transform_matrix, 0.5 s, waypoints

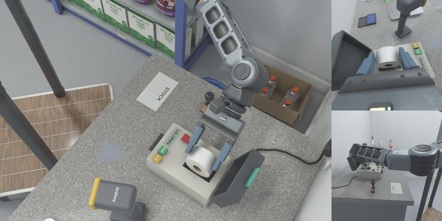R 639 -609 137, -58 -58 -57, -71 71 0, 66. Camera 502 -913 948, 8 48 -87, 98 -18 -1
matrix: -0.400 -0.706 -0.584 0.639 -0.400 0.708 -0.582 -0.609 0.825 0.001 -0.565 0.137; gripper: 0.066

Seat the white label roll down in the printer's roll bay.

matrix: -0.400 -0.706 -0.584 0.639 -0.400 0.708 -0.582 -0.609 0.825 0.001 -0.566 0.098; gripper: 0.061
